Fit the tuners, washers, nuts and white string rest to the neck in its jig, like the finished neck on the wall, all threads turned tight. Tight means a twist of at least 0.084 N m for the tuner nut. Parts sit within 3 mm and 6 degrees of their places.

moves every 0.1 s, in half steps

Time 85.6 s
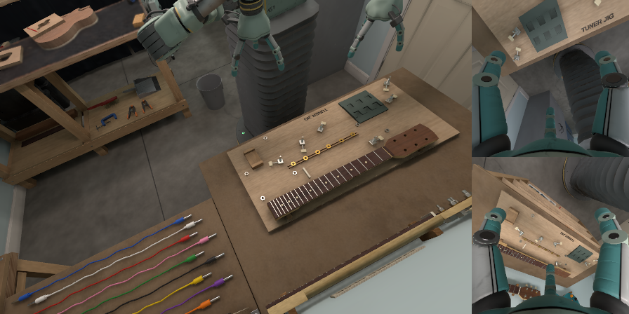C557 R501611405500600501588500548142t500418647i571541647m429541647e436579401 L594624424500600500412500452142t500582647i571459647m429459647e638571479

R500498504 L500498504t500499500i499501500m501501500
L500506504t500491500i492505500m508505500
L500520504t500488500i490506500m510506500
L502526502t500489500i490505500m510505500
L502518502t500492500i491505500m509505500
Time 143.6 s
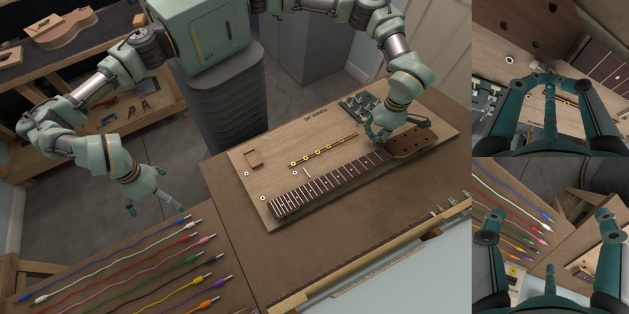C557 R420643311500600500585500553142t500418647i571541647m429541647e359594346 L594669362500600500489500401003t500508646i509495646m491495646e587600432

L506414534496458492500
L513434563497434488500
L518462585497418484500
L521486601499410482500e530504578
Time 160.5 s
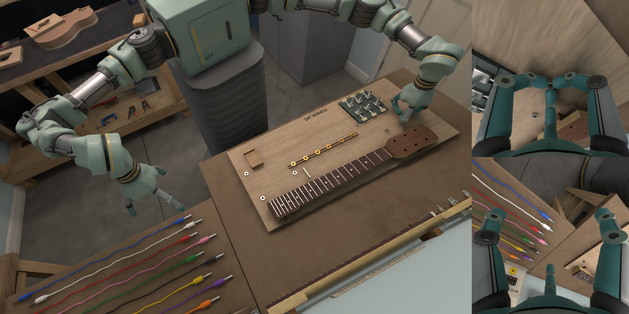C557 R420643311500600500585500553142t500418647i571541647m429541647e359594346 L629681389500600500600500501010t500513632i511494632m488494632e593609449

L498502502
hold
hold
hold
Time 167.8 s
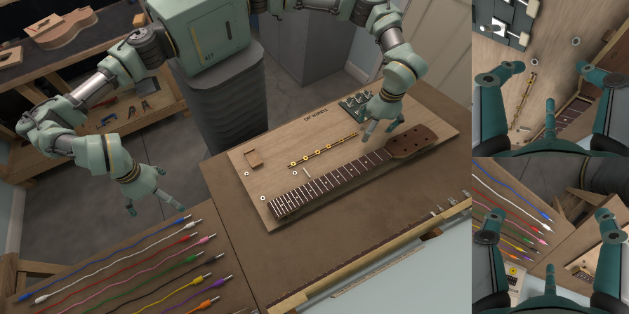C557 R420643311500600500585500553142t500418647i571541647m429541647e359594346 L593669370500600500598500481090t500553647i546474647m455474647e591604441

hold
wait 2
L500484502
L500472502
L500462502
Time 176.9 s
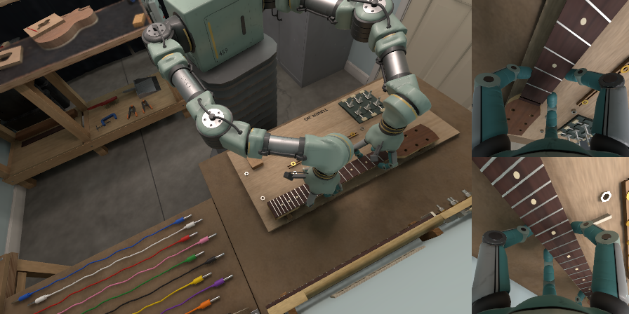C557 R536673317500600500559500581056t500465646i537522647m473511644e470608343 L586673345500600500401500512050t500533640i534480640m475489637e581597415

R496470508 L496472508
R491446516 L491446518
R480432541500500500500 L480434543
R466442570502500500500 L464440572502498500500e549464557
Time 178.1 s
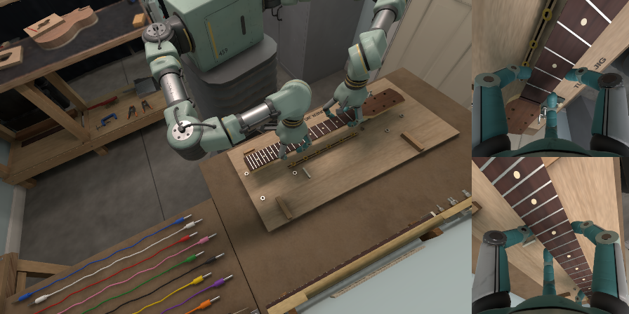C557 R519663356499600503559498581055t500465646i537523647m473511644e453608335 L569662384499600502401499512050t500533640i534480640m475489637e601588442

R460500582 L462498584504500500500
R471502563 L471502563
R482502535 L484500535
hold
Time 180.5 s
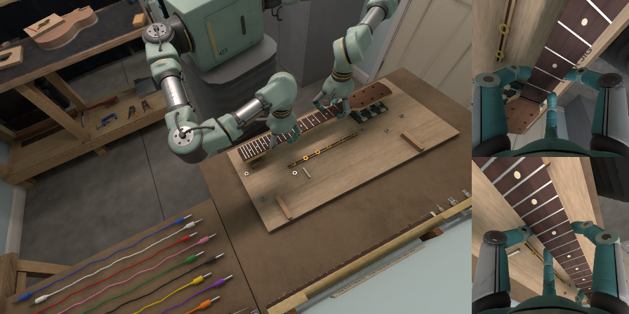C557 R515666366501600502559498581055t500466646i537523647m473510644e451613336 L564665394501600502401501511050t500533640i534480640m476489637e603589448

R498508500 L498510502
R498510502 L498510502
R498508502 L498510502
R498510502 L498510500
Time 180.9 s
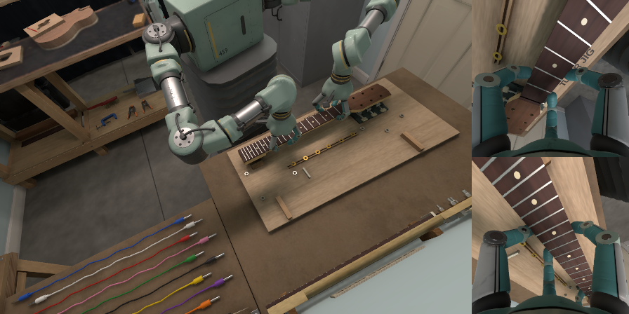C557 R515668366501600502559498581055t500466646i537523647m473510644e450615336 L564667394501600501401501511050t500533640i534480640m476489637e604591448

R498510502502500500500 L498508500502498500500
R498512502506502502500 L498508500508498502500
R498510502510502505500 L498508500510500505500
R498510502 L498510500
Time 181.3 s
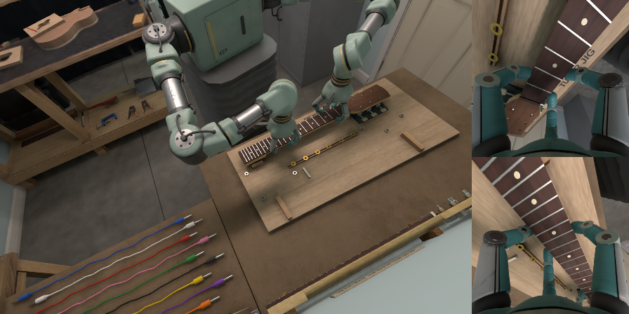C557 R515671366499600505559496580055t500466646i537523647m474510644e450617336 L564669394499600505401499511050t500533640i534480640m476490637e603592447

R498506500506500502500 L498508500506500502500
R500504498 L498504500502498500500
R498500498498500500500 L498502500498496498500
R498502500490500495500 L498504500492496496500
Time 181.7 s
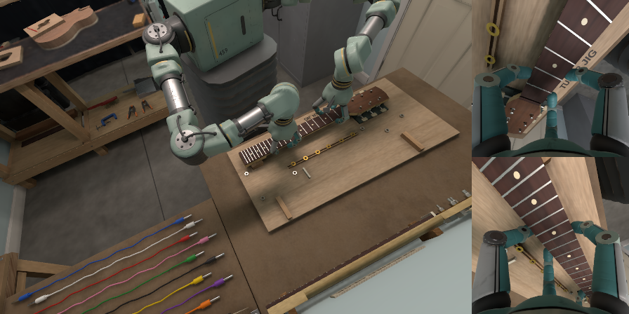C557 R515672365499600506559496581055t500466646i537523647m474510644e450618337 L564671393499600506401499511050t500533640i534480640m476490637e603593446

R498504502488500493500 L498504502488498495500
R498506504490500495500 L498506502
R496506504 L498506502
R496506504 L496506502
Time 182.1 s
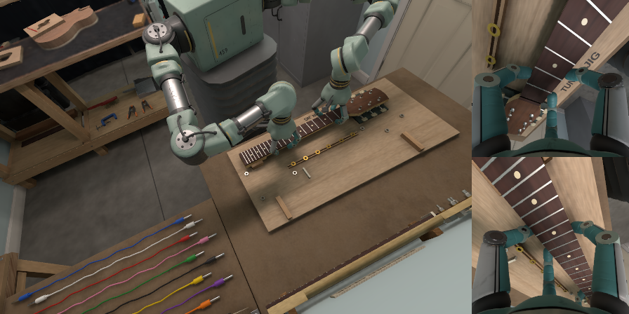C557 R515673366501600501559499581055t500466646i537523647m474510644e450618337 L564673394501600501401501511050t500533640i534480640m476490637e603594448

L498504502
hold
hold
R498500502m508499498 L498498500500500498500t500494498m506500498
Rt500504499i485490496m503502500 Lt500497499i487507497m502498501
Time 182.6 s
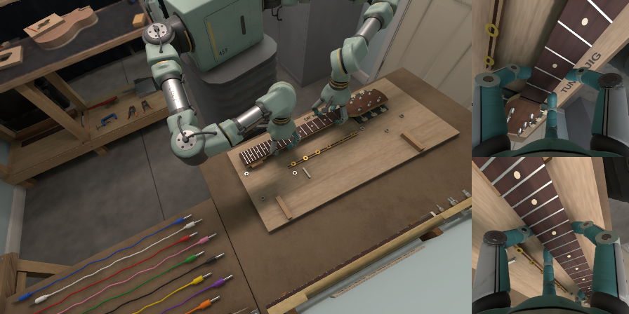C557 R515674366501600501559499581055t500466645i537523647m474510644e450619337 L564673394501600501401501511050t500533640i534480640m476490637e603595448

Rt500495501i495496499m493508502 Lt500504504i495502503m494493506
Rt500488501i503500500m486512503 Lt500508506i502499506m488489509
Rt500487501i505501500m485513502 Lt500509505i504498506m487489508
R498500500t500488500m488511501 Lt500507503i504498504m489491505
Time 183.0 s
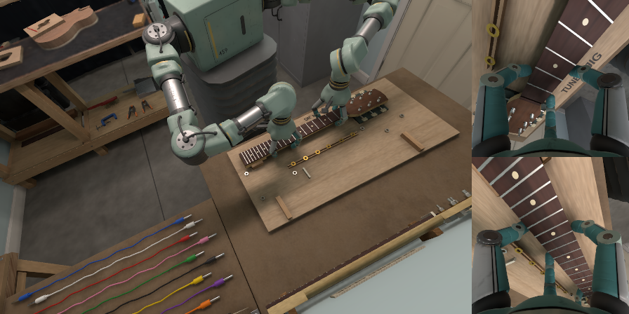C557 R515674366501600501559499581075t500454647i540523647m461521647e450619337 L564673393501600501401501511068t500541646i537478646m464479646e603595447

Rt500495500m495505500 Lt500503500i502499501m496497501
Rt500499500m499501500 Lt500501500
Rt500502500m501499500
Lm501501500
Rt500501500 L498496502
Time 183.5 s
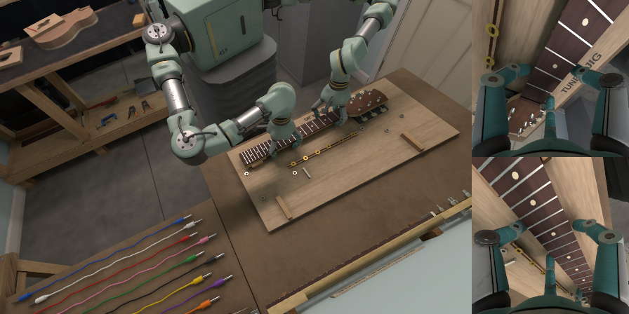C557 R515674366501600501559499581080t500452647i542524647m458524647e450619337 L564673393501600501401501511072t500543646i538478646m462478646e603595447

R498490500 L498490502
R498482500 L498482502
R498468502 L498470502
R496460502 L496460500t500497496i497502496m503502496
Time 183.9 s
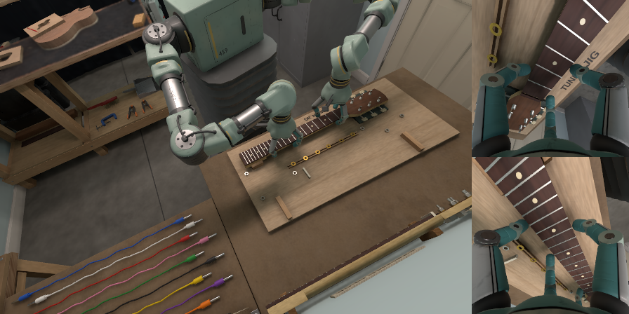C557 R515671366501600501559499581080t500452647i542524647m458524647e450618337 L564671394501600501401501511071t500543646i538478646m462478646e603593448

R482454493 L485460487t500492492i490506486m510506486
R465454480 L469468470t500489488i490506487m510506487
R436460461 L447482443t500488490i491505491m509505491
R409466443 L426490420i491505497m509505497
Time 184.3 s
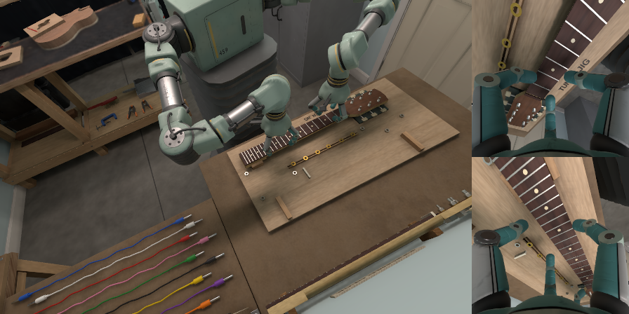C557 R509664362501600501559499581080t500452647i542524647m458524647e446612334 L559666388501600501401501511045t500530634i526485633m474485633e601590443

R389470432 L411496405500502502500i491505499m509505499
R384470428 L407496401t500498499i490506499m510506499
R384470428 L407498401t500496500i495503500m505503500
R385468430 L409496403498500500500t500494500i496503500m504502500
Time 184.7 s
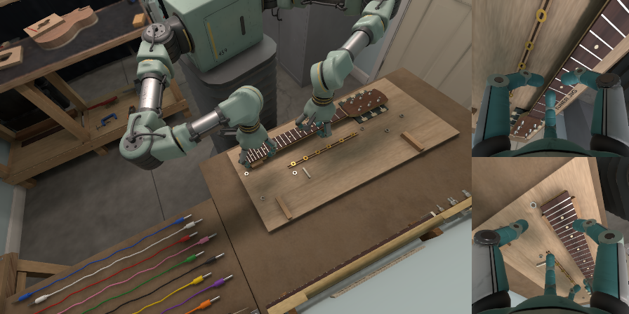C557 R489659349501600501559498581080t500452647i542524647m458524647e423608332 L544666370501600501401500511027t500526633i517490633m483490633e590591424

R387470430 L409498403t500494500m502501500
R387470430498500502500 L411498403t500496500i498501500
R387470430 L417502408498500502500t500496500
R387470430 L424506416t500500499i499500499m501501499
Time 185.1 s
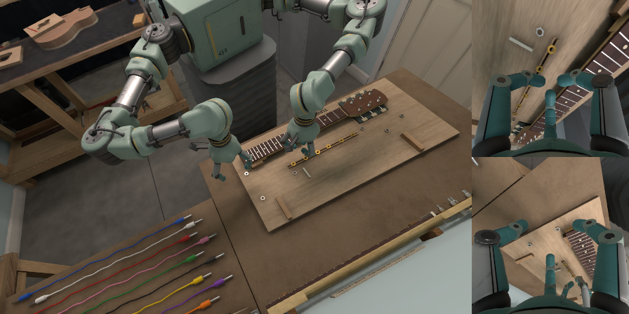C557 R469655337501600501559499581080t500452647i542524647m458524647e401602334 L528666354501600501401500511021t500520633i515491633m485491633e574592408

R387470430 L449520443t500497498i495503497m505503497
R387470430 L473530473t500499499i498501499m501501499
R387470430 L494528496t500495498i494503497m505503497
R389468432 Lt500499502i502498502m497498502
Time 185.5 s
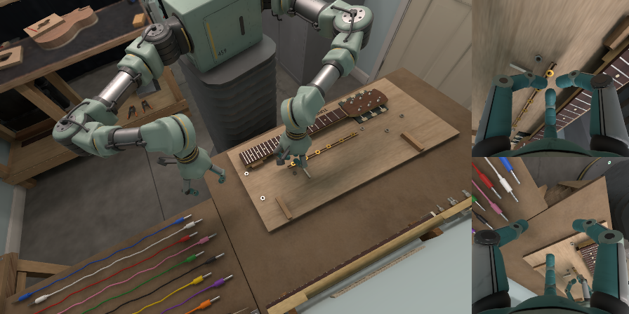C557 R450650324501600501559499581080t500452647i542524647m458524647e383597341 L523671348500600501401500511013t500517631i511493630m488493630e566596402

R389468432 Li503498502
R387470432 L502498502498500500500
R391472432498500502500 L500498502
R399474437
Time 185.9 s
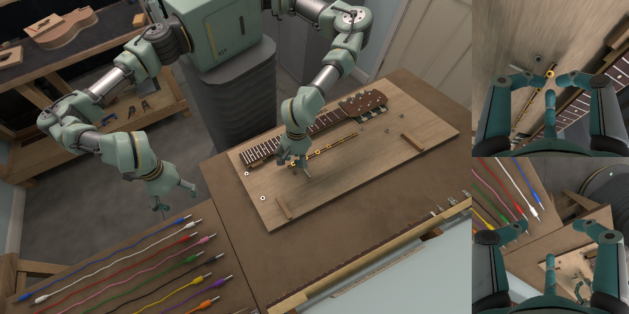C557 R431646312501600501559499581080t500452647i542524647m458524647e372594349 L523671348500600500401500511019t500518633i515491633m485491633e566596402

R422480452 Lt500500499
R446488467
R471494482
hold
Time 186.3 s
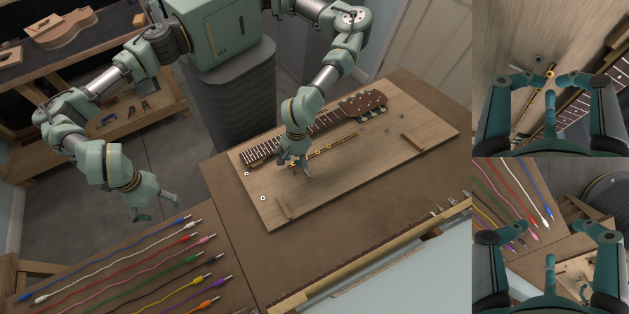C557 R421644306500600500559500581080t500452647i542524647m458524647e368593352 L523671348500600500401500511019t500518632i515491633m485491633e566597403

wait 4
R502496504 L502496504
R504496506
hold
R504496504
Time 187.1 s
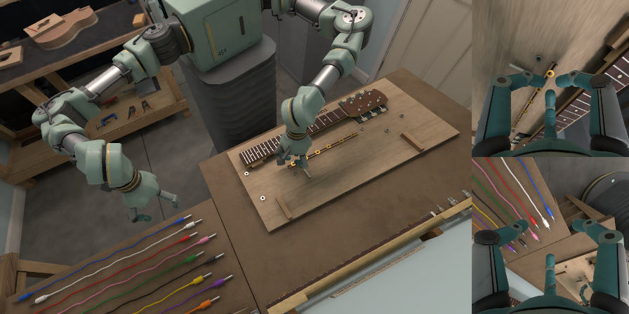C557 R421644306500600500559500581080t500452647i542524647m458524647e368593352 L523671348500600500401500511019t500518632i515491633m485491633e566596403

hold
hold
hold
L502510504
L502524504e494528498
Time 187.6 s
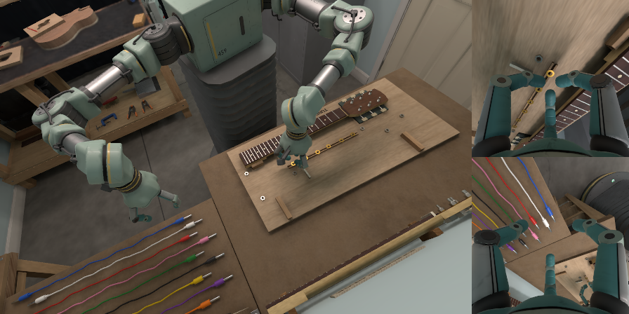C557 R422644306500600500559500581080t500452647i542524647m458524647e368593352 L524671348500600500401500511019t500518632i515491633m485491633e566597403

L502536504
L502536504
L500532502
L500524504
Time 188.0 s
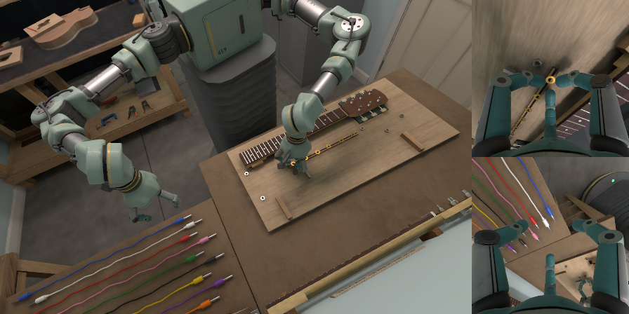C557 R422644306500600500559500581080t500452647i542524647m458524647e368593352 L524678348500600500401500511019t500518632i515491633m485491633e566602403

L500514502
Lt500496500i496502500m504502500
Lt500495500i496503500
Li496503500
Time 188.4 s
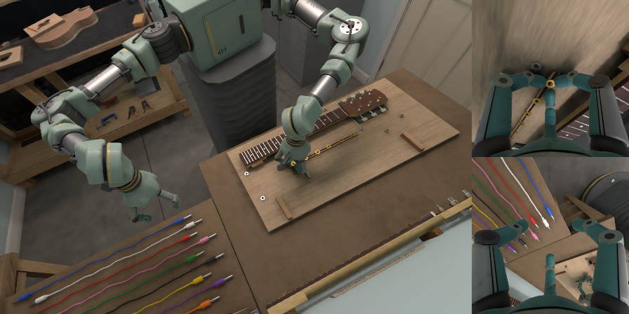C557 R422644306500600500559500581080t500452647i542524647m458524647e368593352 L524679348500600500401500511014t500515632i512492633m487492632e565603403

Lt500496501i495503500m504502501
Lt500499501i495503500m504502501
Lt500500499i497502497m502501498
Lt500498497i495503495m504503496
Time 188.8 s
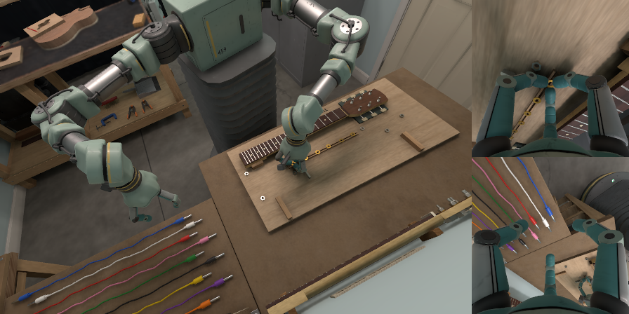C557 R422644306500600500559500581080t500452647i542524647m458524647e368593352 L524679348500600500401500511010t500513633i511494634m489493633e565603403

hold
hold
Li496502497m504502498
hold
hold
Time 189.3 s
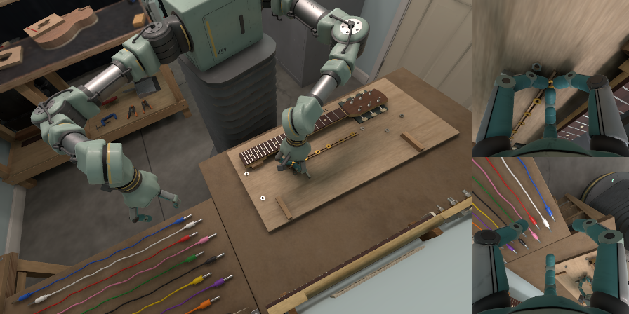C557 R422644306500600500559500581080t500452647i542524647m458524647e368593352 L524679348500600500401500511010t500513632i511494632m489493632e565603403

L500492504
L500484506
L504462508
L515442513
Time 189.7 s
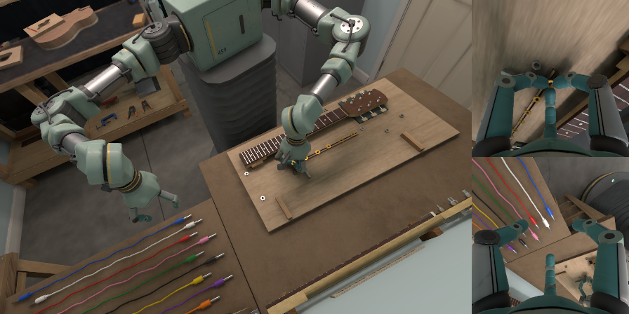C557 R422644306500600500559500581080t500452647i542524647m458524647e368593352 L524678348500600500401500511010t500513632i511494632m489493632e566602403

L543430528
L570434550500502500500
L595450565t500499499i498502498m502502498
L606468574
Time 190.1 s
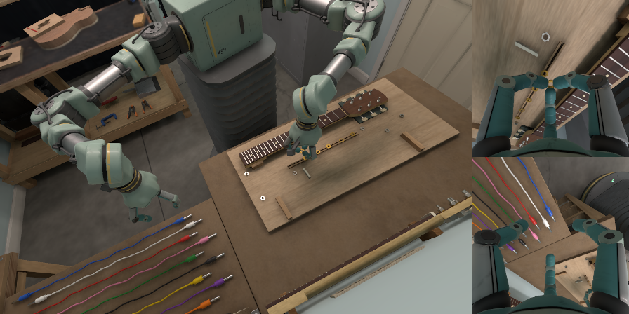C557 R422644306500600500559500581080t500452647i542524647m458524647e368593352 L533667354500600499401500512010t500513632i511494632m489494632e576593410

L610486576i498502499
L610492576t500498499i498501499
L610496576e572502588
L610496576e567498594
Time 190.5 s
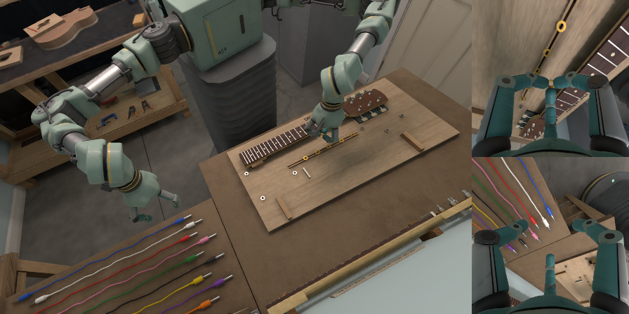C557 R422644306500600500559500581080t500452647i542524647m458524647e368593352 L553665367500600500401500512010t500514632i511494632m489494632e590591425

L612496576e561500595
L612496576
L612496576
L610498576
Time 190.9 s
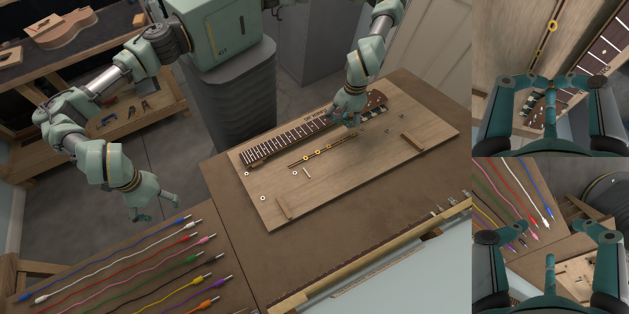C557 R422644306500600500559500581080t500452647i542524647m458524647e368593352 L572665379500600500401500512010t500514632i511494632m489494632e601590442

L610496576
L610494576
L612496576
L612496574
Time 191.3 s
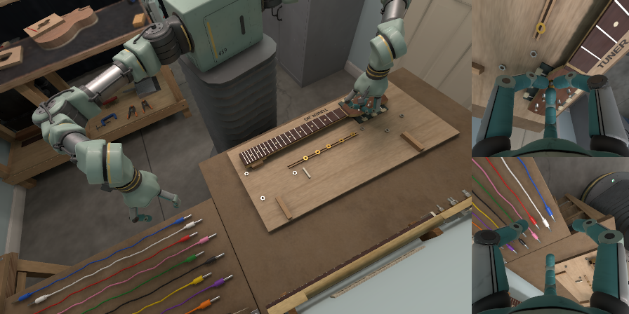C557 R422644306500600500559500581080t500452647i542524647m458524647e368593352 L591665392500600500401500512010t500514632i511494632m489494632e607589459

L606496572
L595496565
L573500552
L552504537
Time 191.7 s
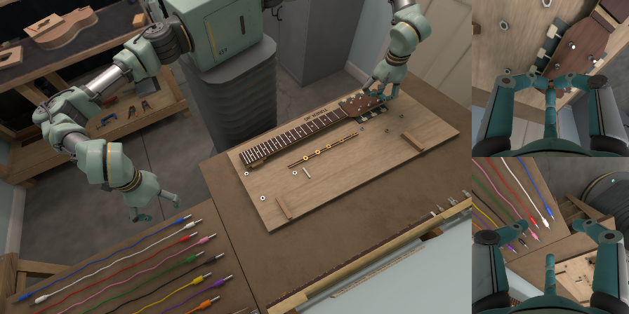C557 R422644306500600500559500581080t500452647i542524647m458524647e368593352 L608664402500600500401500512010t500514632i511494632m489494632e609589472

L527504519
hold
Li499501500
hold
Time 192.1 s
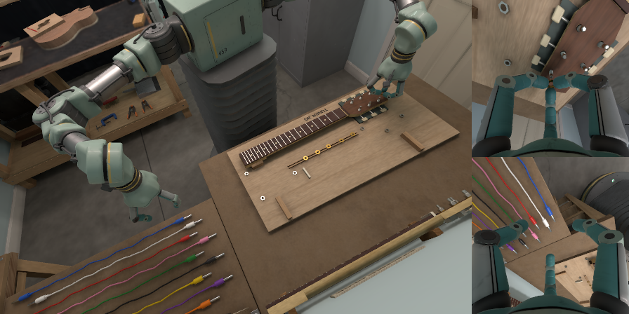C557 R422644306500600500559500581080t500452647i542524647m458524647e368593352 L611665405500600500401500512010t500514632i511494632m489494632e609589474

hold
hold
hold
L500500502500502500500
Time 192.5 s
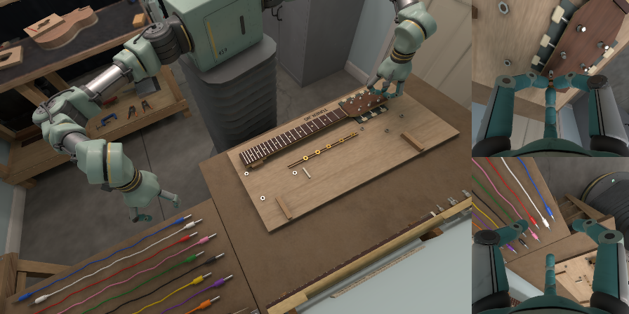C557 R422644306500600500559500581080t500452647i542524647m458524647e368593352 L611665405500600500401500512010t500514632i511494633m489494632e609589474

L498504502
L498508502
L498512504
L500512504
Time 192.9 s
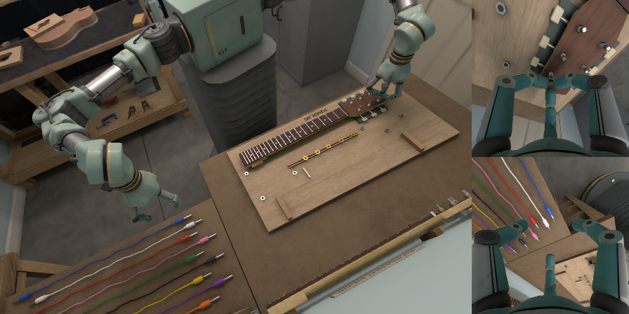C557 R422644306500600500559500581080t500452647i542524647m458524647e368593352 L611667405500600500401500513010t500514632i511494633m489494632e609590473

L500512504
L500510502
L500510502
L500510502
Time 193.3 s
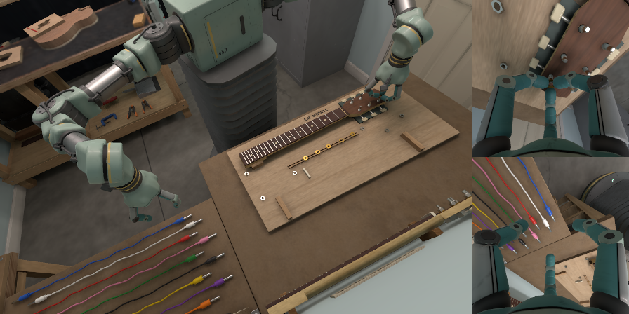C557 R422644306500600500559500581080t500452647i542524647m458524647e368593352 L611669405500600500401500513010t500514632i511494633m489494632e609591473

L500512502
L498512502
L498512502
L500510502
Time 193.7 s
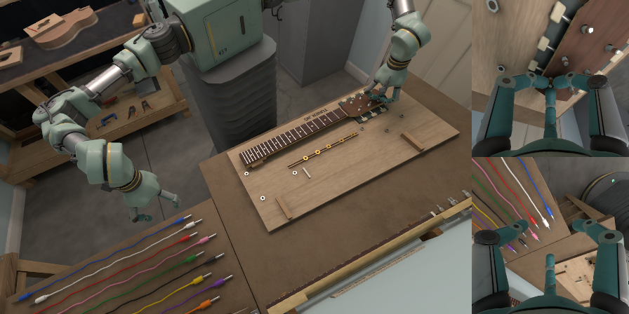C557 R422644306500600500559500581080t500452647i542524647m458524647e368593352 L611672405500600500401500513010t500514632i511494633m489494632e609592473

L500510502
L500510502
hold
hold
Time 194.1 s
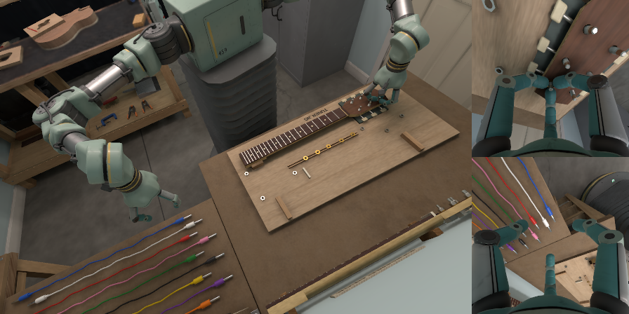C557 R422644306500600500559500581080t500452647i542524647m458524647e368593352 L611673405500600500401500513010t500514632i511494633m489494632e609593472

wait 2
Lt500499499i499501499m501501499
Lt500499500i499500500m501500500
Lt500502500i501499500m499499500
Lt500503500i503498500m497498500
Lt500504500
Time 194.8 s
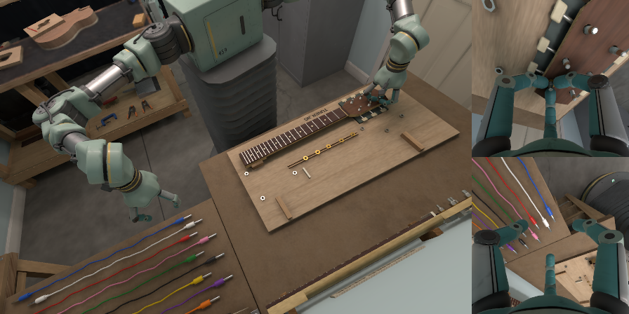C557 R422644306500600500559500581080t500452647i542524647m458524647e368593352 L611673405500600500401500513012t500515632i511494633m488493632e609593472

Lt500502500i504498500
hold
Lm499499501
L500492502
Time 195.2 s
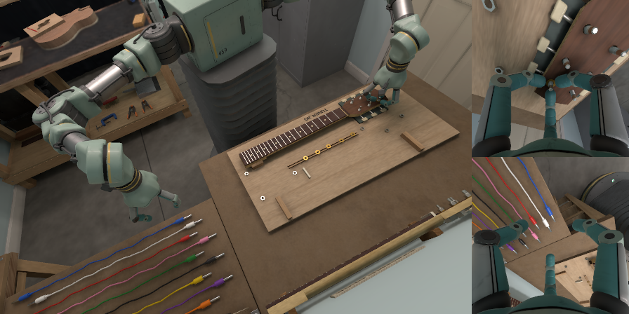C557 R422644306500600500559500581080t500452647i542524647m458524647e368593352 L611673405500600500401500513018t500517632i515492633m486492632e609593472

L500484502t500500501
L496468500500496500500
L490456495500490500500
L473454475500472500500
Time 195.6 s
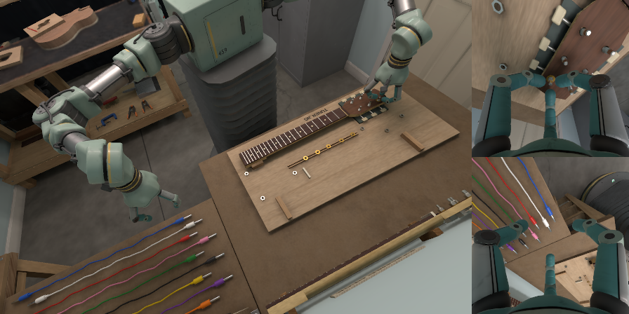C557 R422644306500600500559500581080t500452647i542524647m458524647e368593352 L610668404500600500400500509019t500517633i515492633m485491633e609592473

L449468449500450500500
L426484424500432500500
L414496411500422500500
L411498409500418500500
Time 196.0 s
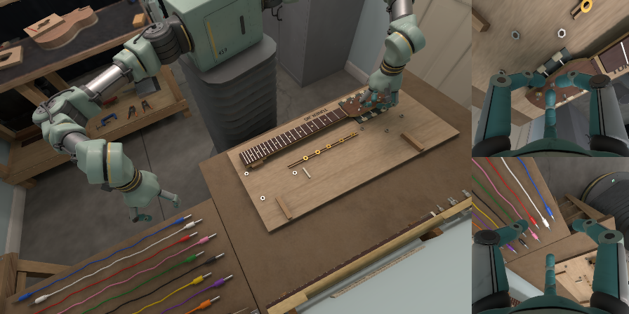C557 R422644306500600500559500581080t500452647i542524647m458524647e368593352 L598666391500600500404500471019t500517633i515492633m485491633e608591462

L413498409498416500500
L414500415498420500500
L422506422498426500500
L437516439500438500500
